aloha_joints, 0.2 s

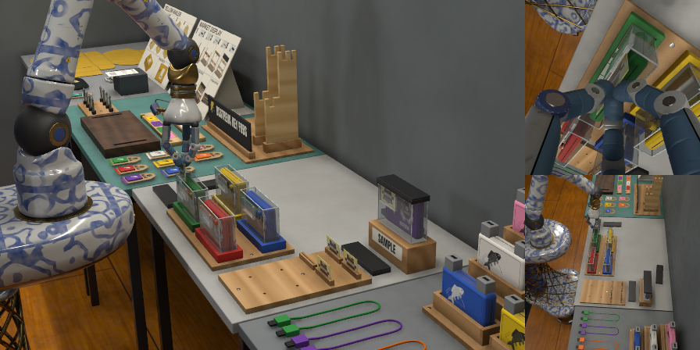R joints -28 19 -5 120 -3 51 26, 379 122 149, -13 -14 -98, 99 -1 -13, 0, tips 0 -7 147, 6 5 146, -6 5 146. Torso joints 548. Base. Camera -115 -1612 780, 35 87 -35, 92 -39 -4
[-0.495, 0.333, -0.086, 2.091, -0.060, 0.895, 0.450, 0.00, 0.000, -0.007, 0.147, 0.006, 0.005, 0.146, -0.006, 0.005, 0.146, 0.548, 0.000, 0.000, 0.000]

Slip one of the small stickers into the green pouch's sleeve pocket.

[-0.509, 0.334, -0.087, 2.110, -0.070, 0.878, 0.470, 0.00, 0.000, 0.003, 0.141, -0.005, -0.003, 0.139, 0.004, -0.002, 0.139, 0.548, 0.000, 0.000, 0.000]
